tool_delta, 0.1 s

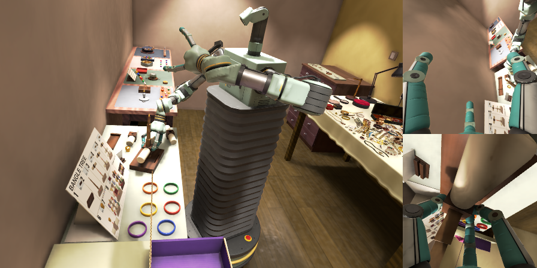R -176 795 1187, -13 84 -53, 98 2 -21, 29, tips 0 -54 146, 6 3 146, -5 3 147. L -39 221 954, -47 7 88, 82 40 41, 142, tips 0 82 147, 71 -41 147, -71 -41 147. Base. Camera 890, 6 49 87, 99 -11 0

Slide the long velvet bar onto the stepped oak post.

R500500500500500500505t500497500i503501500m497502500 L500500500500500500500 B500500500
